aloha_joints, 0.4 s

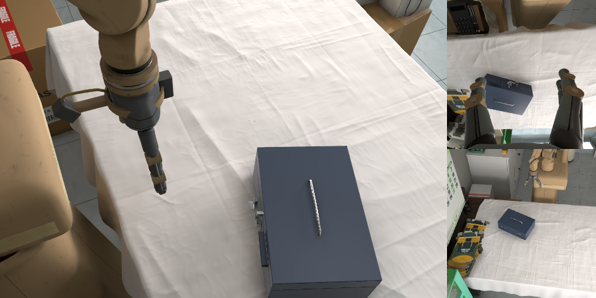R joints 22 15 118 -15 55 -127, 303 -98 248, 0 0 -100, 0 100 0, 106, tips 0 -63 122, 10 62 123, -10 62 123. Torso joints 503. Camera 238 -458 725, 27 53 -80, 91 -41 4
[0.386, 0.259, 2.057, -0.256, 0.964, -2.212, 1.00, 0.000, -0.063, 0.122, 0.010, 0.062, 0.123, -0.010, 0.062, 0.123, 0.503]

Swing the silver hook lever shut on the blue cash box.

[0.337, 0.337, 2.041, -0.293, 0.868, -2.045, 0.87, 0.000, -0.051, 0.122, 0.010, 0.051, 0.123, -0.010, 0.051, 0.123, 0.503]
